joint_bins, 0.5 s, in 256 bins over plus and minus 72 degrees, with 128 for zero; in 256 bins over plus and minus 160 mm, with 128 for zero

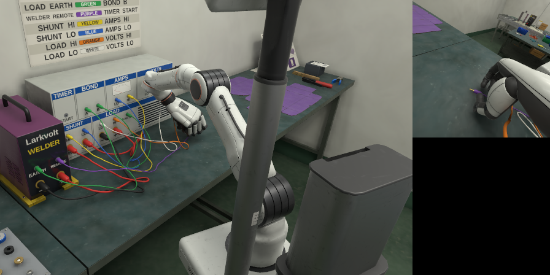R joints -4 50 63 -70 109 120, 720 -111 14, 22 -22 -95, -73 -68 -1, 9, tips 25 45 155, 25 89 157, 9 62 105, -14 57 94, -30 56 84. Torso joints 410. Base. Camera -440 486 717, 75 -44 -49, -47 -88 8

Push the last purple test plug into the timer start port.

128 131 128 129 125 131 16 128 128 128 128 128 128 128 128 128 128 128 128 128 128 128 128 128 128 128
